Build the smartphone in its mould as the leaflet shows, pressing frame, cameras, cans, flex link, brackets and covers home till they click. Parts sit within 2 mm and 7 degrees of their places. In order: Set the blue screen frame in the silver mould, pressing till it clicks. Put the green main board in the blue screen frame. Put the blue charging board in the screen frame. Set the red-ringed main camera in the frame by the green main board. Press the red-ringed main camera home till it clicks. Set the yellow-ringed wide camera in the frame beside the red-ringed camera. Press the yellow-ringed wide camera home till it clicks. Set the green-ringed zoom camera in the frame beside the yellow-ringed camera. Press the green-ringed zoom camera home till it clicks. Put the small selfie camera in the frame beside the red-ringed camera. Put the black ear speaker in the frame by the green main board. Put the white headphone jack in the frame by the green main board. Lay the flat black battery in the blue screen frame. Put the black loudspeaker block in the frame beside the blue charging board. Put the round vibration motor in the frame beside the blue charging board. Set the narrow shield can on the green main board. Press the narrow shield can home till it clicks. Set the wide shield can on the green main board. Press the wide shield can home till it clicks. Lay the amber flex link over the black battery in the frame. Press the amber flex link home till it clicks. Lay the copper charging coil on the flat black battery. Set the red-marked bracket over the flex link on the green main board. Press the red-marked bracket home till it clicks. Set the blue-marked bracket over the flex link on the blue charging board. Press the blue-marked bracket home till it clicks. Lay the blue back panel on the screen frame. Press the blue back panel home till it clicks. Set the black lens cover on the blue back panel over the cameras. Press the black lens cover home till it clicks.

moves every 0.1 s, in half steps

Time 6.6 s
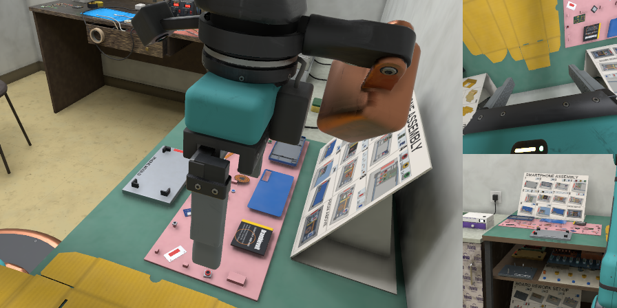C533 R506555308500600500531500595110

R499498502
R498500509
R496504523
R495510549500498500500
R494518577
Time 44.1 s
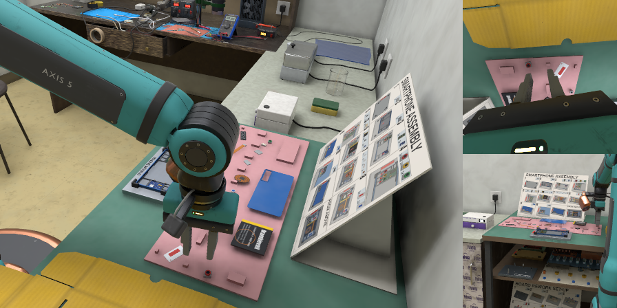C533 R499623352500600501401499515030

R524498454498496499500
R511496478
hold
hold
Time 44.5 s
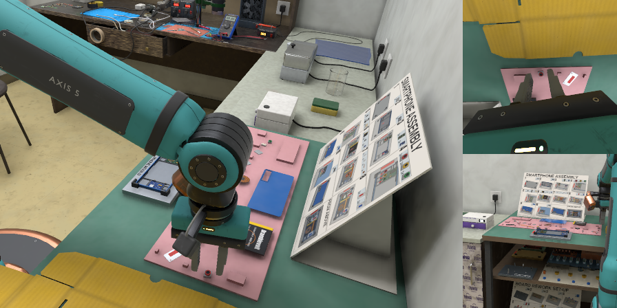C533 R502623346500600501401500513030

hold
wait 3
R497508500500498500488
R497518500
R497530500500496500500
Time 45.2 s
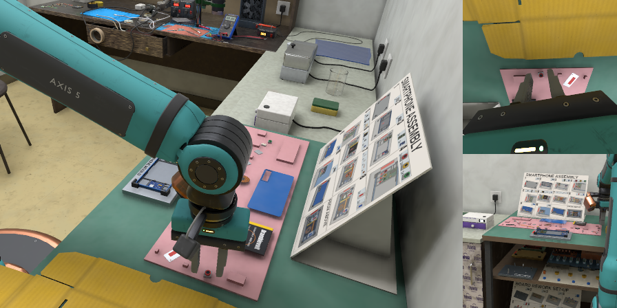C533 R502625346500600500401500512030

R499536502500494500500
R499532502
R499522502
R497512500
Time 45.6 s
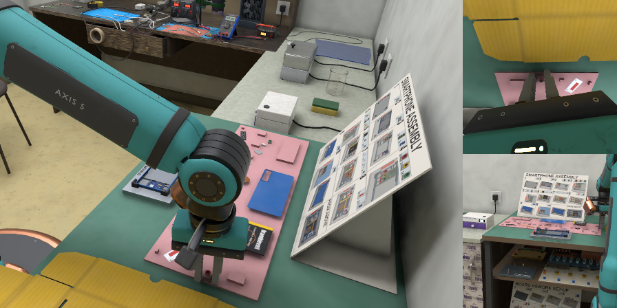C533 R502630346500600500401500510018

hold
hold
hold
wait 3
R500498500500500500492
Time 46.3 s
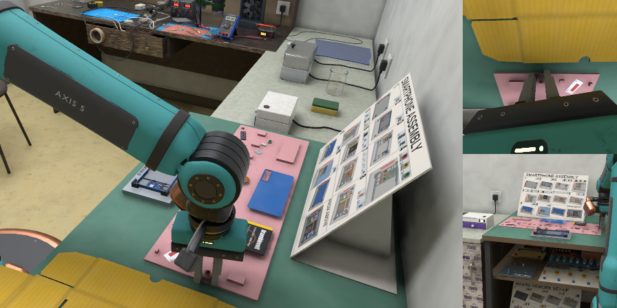C533 R502630346500600500400500510017

hold
hold
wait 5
R497488500
R497478503
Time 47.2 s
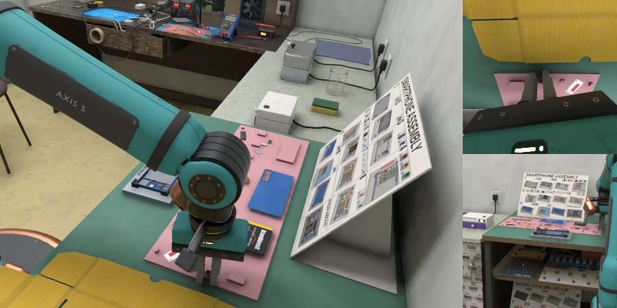C533 R502630346500600500400500510012

R493464518500494500500
R487458536500484500500
R476462571500468500500
R467472603500454500500
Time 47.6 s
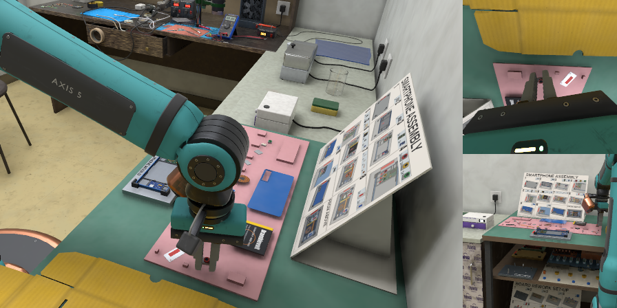C533 R501625350500600500400500503012

R459484631500444500500
R454492645500436500500
R452496654501434498500
R451498658501430498500
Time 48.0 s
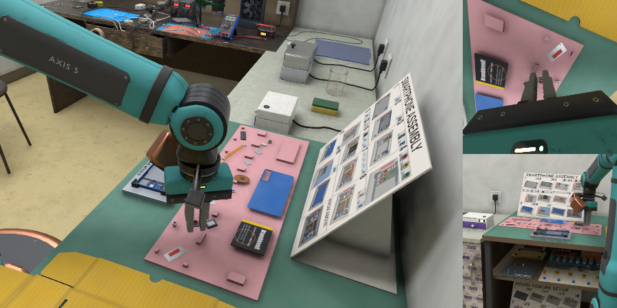C533 R495623368500600500403500476012

R449498660503430500500
R449498660502430501500
R449498657502430501500
R451498658502430501500
